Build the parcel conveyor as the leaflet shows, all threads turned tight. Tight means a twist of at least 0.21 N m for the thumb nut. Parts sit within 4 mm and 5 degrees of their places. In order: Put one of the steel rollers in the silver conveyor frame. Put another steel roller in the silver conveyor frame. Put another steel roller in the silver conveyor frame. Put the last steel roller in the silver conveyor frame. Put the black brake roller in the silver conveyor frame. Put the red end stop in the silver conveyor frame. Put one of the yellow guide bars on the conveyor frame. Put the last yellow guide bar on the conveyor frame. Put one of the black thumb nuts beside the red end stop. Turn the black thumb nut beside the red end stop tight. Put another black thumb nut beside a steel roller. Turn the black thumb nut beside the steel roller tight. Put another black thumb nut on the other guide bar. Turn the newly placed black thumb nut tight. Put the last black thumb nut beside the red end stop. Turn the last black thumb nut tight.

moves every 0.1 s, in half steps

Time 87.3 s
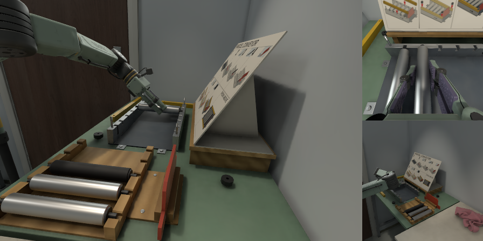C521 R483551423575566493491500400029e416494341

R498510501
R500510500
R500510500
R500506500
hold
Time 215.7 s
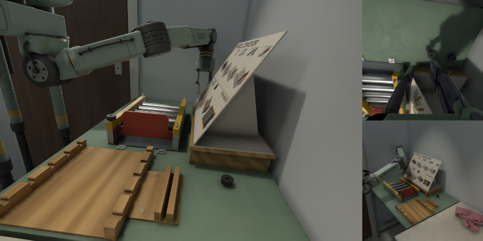C521 R533540462501597476600500505037e478491404

R610534488497452497500
R605532487497454497500
R592528487497460497500
R570522490497470497500
R544514494499482496500
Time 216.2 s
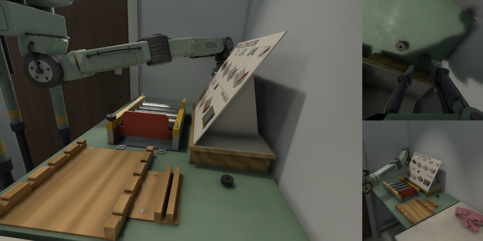C521 R556547459510596475592500539037e478499419

R522506497499492496500
hold
hold
hold
hold
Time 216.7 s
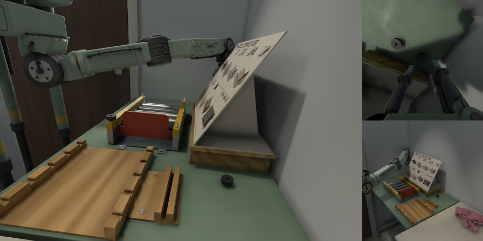C521 R558547459512596475591499541037e478500421

hold
hold
R498516501
R496534499
R496550499500498500500
R497556499
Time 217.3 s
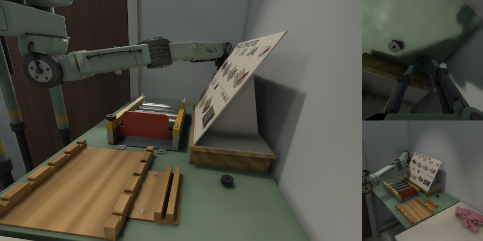C521 R557552459512596475591499541037e479502418

R500544500
R500524500
R498508501
hold
hold
R500500500500500500478
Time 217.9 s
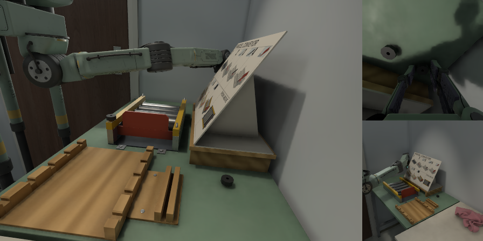C521 R557560459513596475591499542037e480505416

hold
hold
hold
hold
hold
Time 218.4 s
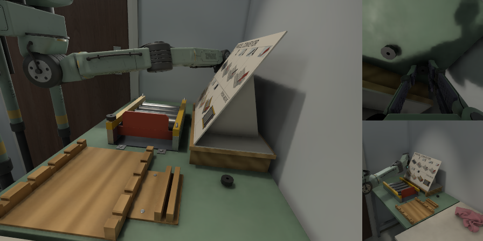C521 R557560459513596475591499542026e480505416

hold
hold
hold
hold
R500494500
R496486501
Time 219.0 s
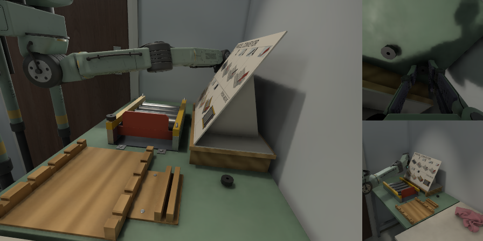C521 R557559459513596475591499542026e480505416

R480470502500498500500
R461456504500496500500
R441444506500492500500
R425438509500490500500
R415436510501488502500
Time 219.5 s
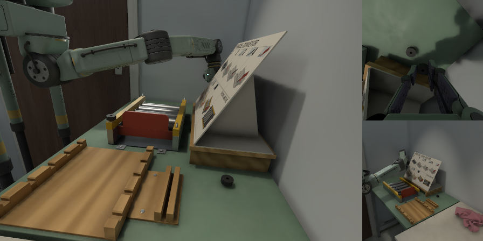C521 R544547460516596476588498547025e479495405

R412438507499486504500
R410446495499480503500
R412460480501472502500
R416474462501460504500
R422486447499452504500
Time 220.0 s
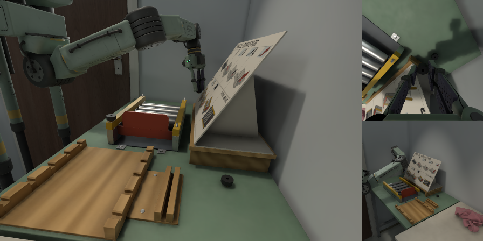C521 R521535457521596480574498567025e473485387

R430494445499452504500
R438496451499456503500
R455498464499468503500
R472498478499480503500
R489500491501490502500
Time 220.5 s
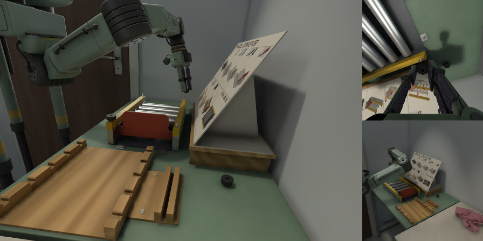C521 R507534446525596487548499588025e467484368

R497500499
hold
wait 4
R499502498
R499506496498500501500
R499508496
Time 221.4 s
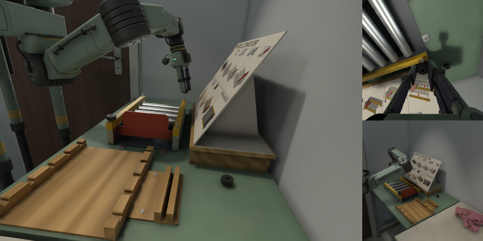C521 R506534445525596487547500589025e466484367

R500510500
R500510500
R500510500
R502510499
R502512499
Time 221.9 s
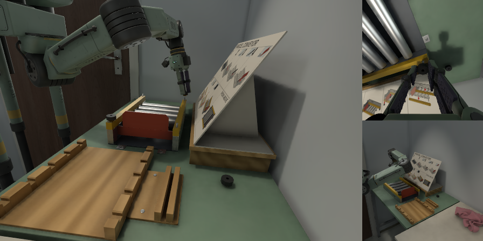C521 R506537445525596487547500589025e467485367

R500512500
R500510500
R500510500
R500510500
R500510500
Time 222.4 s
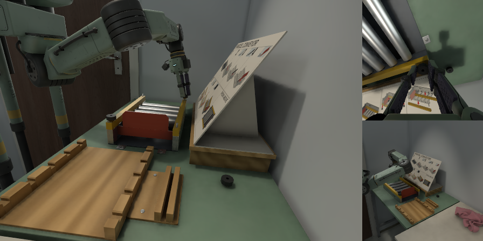C521 R506540445525596487547500588025e467487366

R500510500
R500508500
hold
hold
R500500500
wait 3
R500500500500500500510
